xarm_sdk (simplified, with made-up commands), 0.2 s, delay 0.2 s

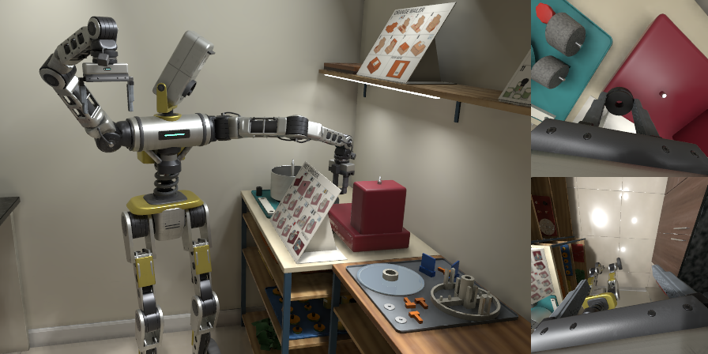R 402 -280 565, 0 0 -100, 0 -100 0, 110. L 211 692 147, -1 0 -100, 99 11 -1, 44. Base. Camera 1760 -534 749, -84 47 -27, 48 88 2
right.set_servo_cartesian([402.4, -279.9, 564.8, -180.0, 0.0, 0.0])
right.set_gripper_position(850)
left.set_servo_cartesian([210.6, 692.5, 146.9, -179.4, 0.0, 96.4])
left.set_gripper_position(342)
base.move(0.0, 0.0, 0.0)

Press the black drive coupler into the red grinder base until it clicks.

right.set_servo_cartesian([402.3, -279.9, 564.7, -180.0, 0.0, 0.0])
left.set_servo_cartesian([270.3, 698.0, 122.5, -179.7, 0.1, 83.9])
left.set_gripper_position(265)
base.move(0.1, 0.0, 0.0)
